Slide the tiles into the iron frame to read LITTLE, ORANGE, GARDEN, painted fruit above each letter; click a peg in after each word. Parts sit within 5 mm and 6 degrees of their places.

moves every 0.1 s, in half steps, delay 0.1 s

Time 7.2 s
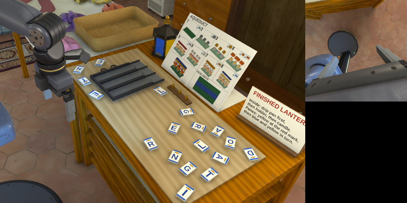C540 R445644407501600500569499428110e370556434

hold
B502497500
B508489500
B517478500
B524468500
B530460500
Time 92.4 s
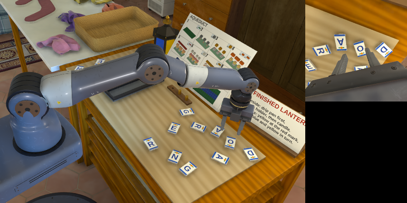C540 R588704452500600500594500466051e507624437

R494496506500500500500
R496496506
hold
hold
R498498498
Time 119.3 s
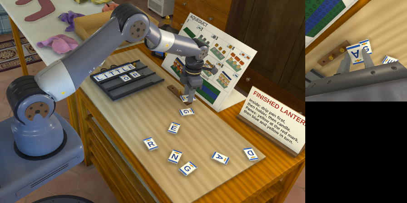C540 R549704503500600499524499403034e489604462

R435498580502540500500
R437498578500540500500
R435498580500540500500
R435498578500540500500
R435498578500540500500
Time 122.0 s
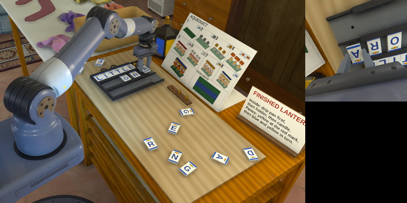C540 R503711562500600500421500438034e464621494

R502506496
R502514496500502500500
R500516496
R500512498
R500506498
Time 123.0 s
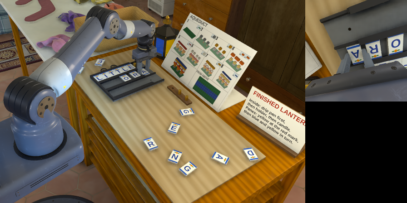C540 R501714560500600500421500439034e464620494

R460500465
R462500468
R471500476
R483500485498500500510
R493500492500500500507
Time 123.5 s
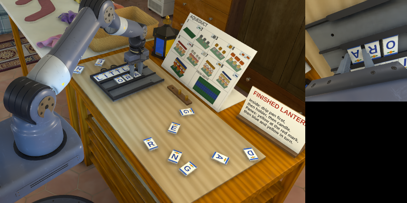C540 R493715554500600500421500439034e460609491

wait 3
R500498498
hold
hold
R500486498
R500472496
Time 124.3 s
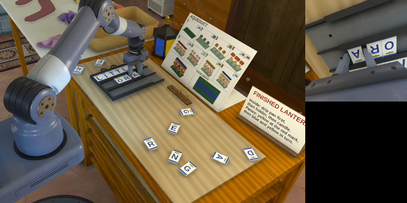C540 R492715553500600500421500439041e459609491

R505460484500504500500
R510454469500510500510
R520460439500518500500
R530476414500522500500
R535490398500522500500
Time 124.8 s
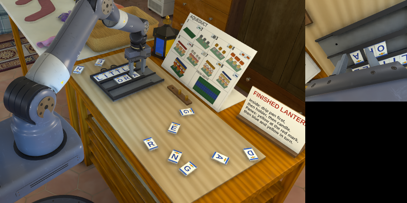C540 R495705543500600500415500447051e459599485

R535496396500522500500
R535498394498522500500
R535498396498522500500
R535498398500522500500
R535498398500522500500
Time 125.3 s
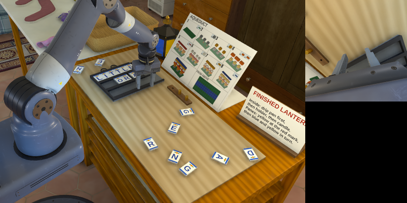C540 R505704515500600500406500467051e465587471

R533498398500524500500
R535498396498524500500
R535498398498522500500
R535498398500522500500
R534498400500522500500
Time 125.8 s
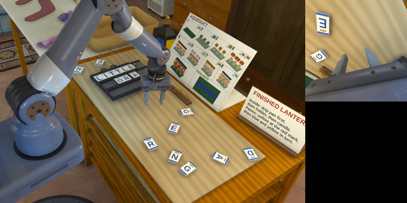C540 R515704487500600500401500488051e471581456

R535498396498522500500
R535500398498522500500
R534500400500522500500
R535498398500522498500
R535498398498522498500
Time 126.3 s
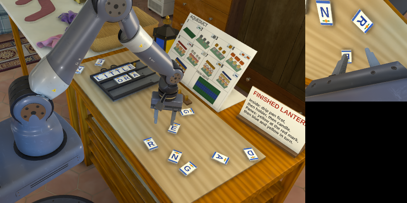C540 R525704459500600501400500510051e477579441

R535502398498524500500
R532506402500524500500
R527514418500522500500
R520522441498520500500
R510526467498518500500
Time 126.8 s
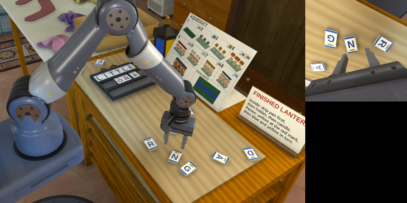C540 R533707433500600501405500531051e483580427

R505524484500514498500
R502516494
R500506498
hold
R498500500
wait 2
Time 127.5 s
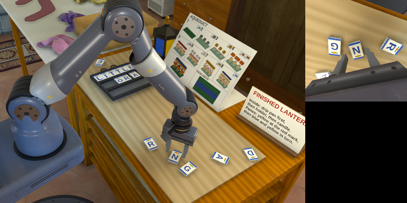C540 R535711430500600500408500539051e486583425

hold
hold
R498498502
hold
R498500502
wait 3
R500510498500502500500
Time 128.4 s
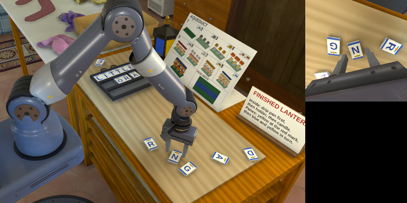C540 R534711430500600500408500539051e486583425

R500522496
R498524498
R498520500500500500489
R498512500
R500506498
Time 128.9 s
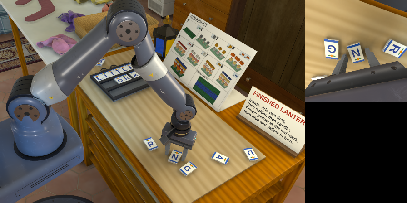C540 R534716430500600500408500539051e489586425

R500502498
hold
R498498500500500500460
hold
hold
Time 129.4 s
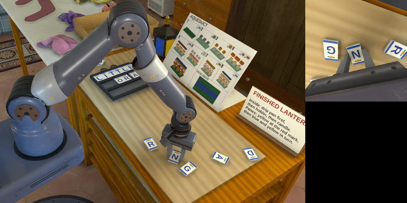C540 R535717430500600500408500539035e490587425

hold
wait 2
R500488500
R498474502
R496458508500496500500
R495448520500490500500
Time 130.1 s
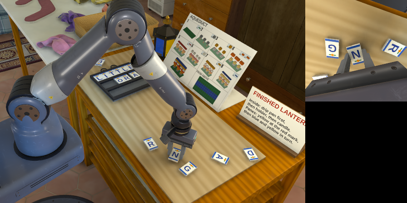C540 R534714430500600500408500539034e488585425

R487450549500484500500
R479464577500480500500
R476482593500480500500
R476494601500478500500
R476498601500478500500
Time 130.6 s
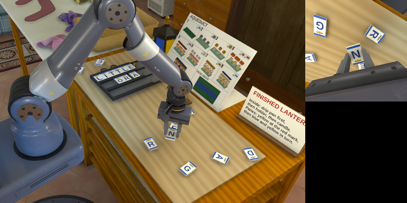C540 R530704449500600500403500523034e480579433

R474500599502480500500
R474500601502480500500
R476500601500480500500
R476500601500478500500
R476498599502478500500
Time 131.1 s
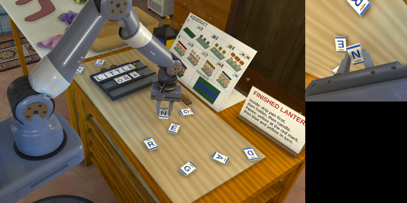C540 R523704477500600499400500503034e476581449

R476498601502478500500
R474498601500480500500
R473498603500480500500
R476500601502478500500
R476500597502478500500
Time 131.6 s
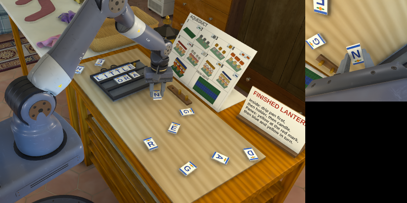C540 R516704506500600499402500483034e472586463

R476498599502480500500
R476498601502480500500
R476498601500478500500
R476498601500478500500
R476500599502480500500
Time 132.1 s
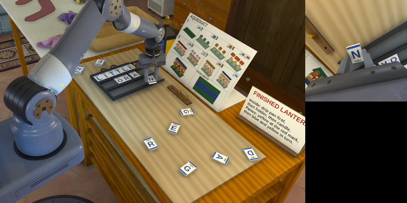C540 R510704534500600499407500463034e468596477

R476502597502480500500
R476504593502480500500
R479512579500478500500
R486520557500480500500
R492524534502484500500
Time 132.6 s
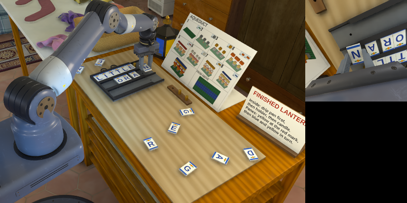C540 R504707559500600499417500445034e464614491

R497520514502488500500
R500512504
hold
R500500498
hold
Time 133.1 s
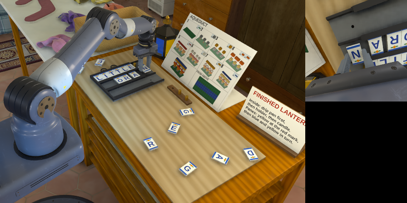C540 R503711563500600500421500439034e464621494

hold
hold
R500498496
R500498494
hold
R500496496
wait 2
